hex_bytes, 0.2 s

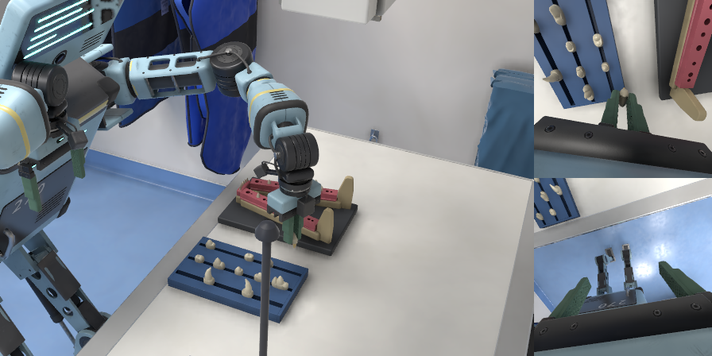R -363 719 1043, 0 100 0, -44 0 -90, 110. L 79 915 1166, 1 100 0, 75 0 66, 14. Base. Camera 1015, 1 55 83, 100 -3 0

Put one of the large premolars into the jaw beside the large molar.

80080080080080080000094594876A81380BCDFFFF800800800
